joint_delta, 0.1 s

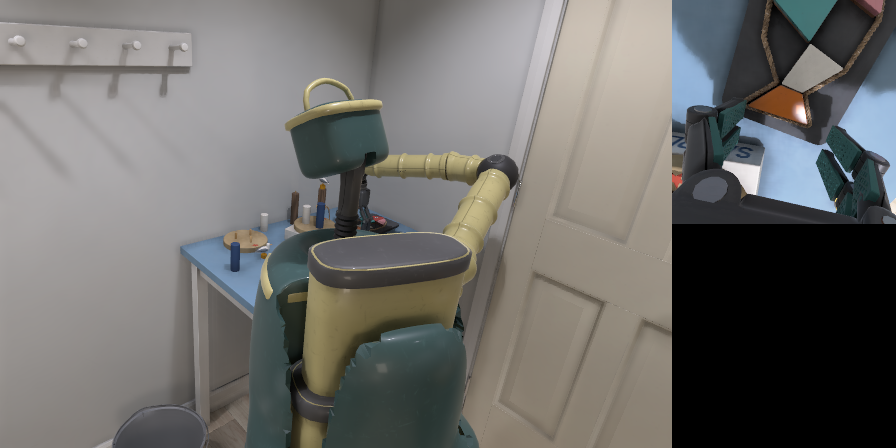R joints 129 52 48 99 111 77 94, 758 -365 42, 1 0 -100, -84 -54 -1, 91. Torso joints 400. Base. Camera -700 355 736, 84 -37 -39, -37 -92 9

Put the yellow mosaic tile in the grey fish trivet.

R533551493548483523426500 B500500500
